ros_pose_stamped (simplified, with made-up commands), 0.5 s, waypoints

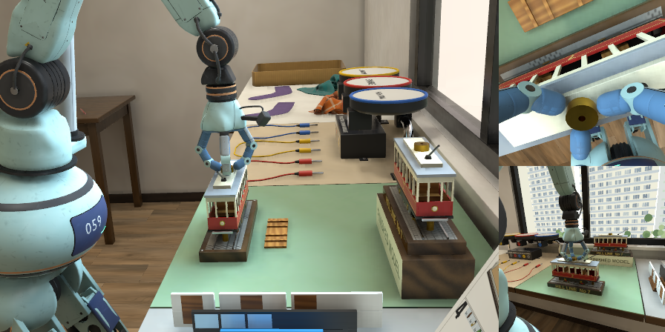R 364 34 135, 0 -1 -100, -71 -70 0, 29, tips 0 -23 132, 19 11 132, -20 10 132. Base. Camera 654 -997 478, -22 93 -30, 98 21 -6
pose: {position: {x: 0.3642, y: 0.0335, z: 0.1350}, orientation: {x: 0.922, y: -0.388, z: 0.003, w: 0.002}}
gripper: {position: 0.0291}
thumb: {thumb_x: 0.0000, thumb_y: -0.0233, thumb_z: 0.1318}
index: {index_x: 0.0189, index_y: 0.0113, index_z: 0.1321}
middle: {middle_x: -0.0198, middle_y: 0.0100, middle_z: 0.1322}
base: {forward: 0.0000, left: 0.0000, turn_left: 0.000}

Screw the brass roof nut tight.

pose: {position: {x: 0.3643, y: 0.0337, z: 0.1351}, orientation: {x: 0.983, y: 0.185, z: 0.000, w: 0.002}}
gripper: {position: 0.0356}
thumb: {thumb_x: 0.0000, thumb_y: -0.0255, thumb_z: 0.1318}
index: {index_x: 0.0219, index_y: 0.0133, index_z: 0.1321}
middle: {middle_x: -0.0224, middle_y: 0.0131, middle_z: 0.1323}
base: {forward: -0.0001, left: 0.0000, turn_left: 0.000}
